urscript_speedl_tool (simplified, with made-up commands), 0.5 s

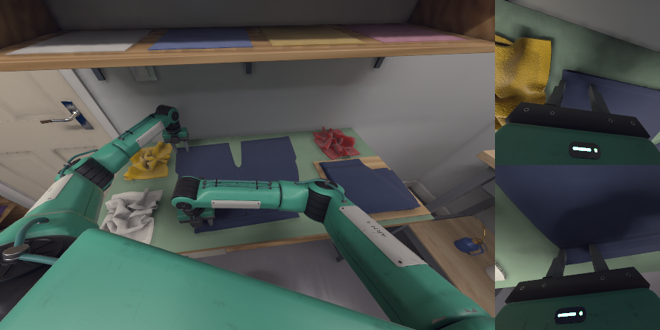R -164 596 245, 0 100 0, 99 0 15, 47. L -346 596 642, 0 100 0, 98 0 21, 46. Base. Head 15 48. Camera 1431, 0 75 67, 100 0 0

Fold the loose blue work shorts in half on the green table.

right: speedl(in_tool([-0.001, 0.000, 0.009, 0.00, 0.00, 0.00]), a=5)
right: rq_move(147)
left: speedl(in_tool([0.000, 0.000, 0.009, 0.00, 0.00, 0.00]), a=5)
left: rq_move(147)
set_base([0.000, 0.000, 0.000])
set_head([0.00, 0.00])
